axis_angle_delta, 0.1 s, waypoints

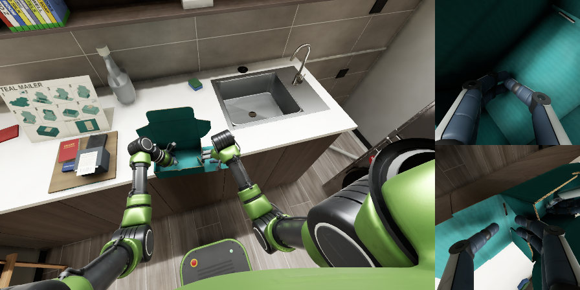R 528 -86 951, 31 50 -81, 20 80 57, 27, tips 0 -23 146, 12 21 147, -12 22 147. L 600 82 928, 46 -22 -86, -77 -58 -26, 0, tips 0 2 144, 12 -6 146, -12 -6 144. Base. Camera 98 -19 1742, 53 -14 -83, -26 -97 0

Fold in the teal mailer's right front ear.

right position: -1.0 5.2 -0.2; rotation: 0.01 0.00 1.00 10.0; gripper: 2.8; thumb: 0.0 0.0 0.0; index: 0.0 0.2 0.0; middle: 0.0 0.1 0.1
left position: -0.2 0.0 -1.1; rotation: -0.29 0.78 -0.55 0.7; gripper: 0.0; thumb: 0.0 0.0 0.0; index: 0.0 0.1 -0.1; middle: 0.0 0.1 0.2
base: 0.0 0.0 0.0
